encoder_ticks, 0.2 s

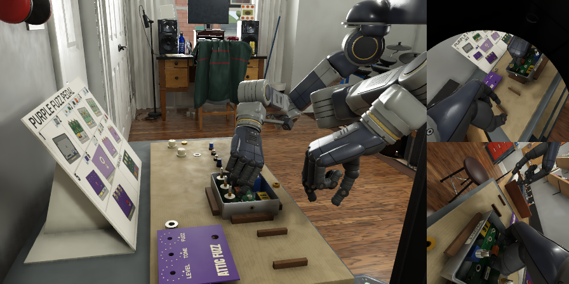R joints 26 45 -67 94 54 -67 -46, 492 24 47, 36 2 -93, 1 100 2, 14, tips 14 26 124, 15 65 126, 7 45 64, -10 42 57, -22 41 51. L joints -43 68 82 128 -35 -115 -89, 396 226 131, 2 -1 -100, -91 41 -3, 12, tips 15 -28 125, 15 -66 126, 6 -44 74, -10 -40 66, -21 -39 60. Torso joints 486. Base. Camera 669 680 405, -17 -93 -34, -99 17 1
2339,2565,1291,3117,2663,1283,1521,14,14,26,124,15,65,126,7,45,64,-10,42,57,-22,41,51,1564,2818,2977,3507,1647,736,1030,12,15,-28,125,15,-66,126,6,-44,74,-10,-40,66,-21,-39,60,486,0,0,2048

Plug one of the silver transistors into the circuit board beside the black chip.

2339,2566,1292,3118,2664,1281,1522,14,14,26,124,15,66,126,7,44,70,-10,41,62,-22,40,55,1564,2818,2978,3507,1648,736,1030,12,15,-27,125,15,-66,126,6,-44,74,-10,-40,66,-21,-39,59,486,0,0,2048
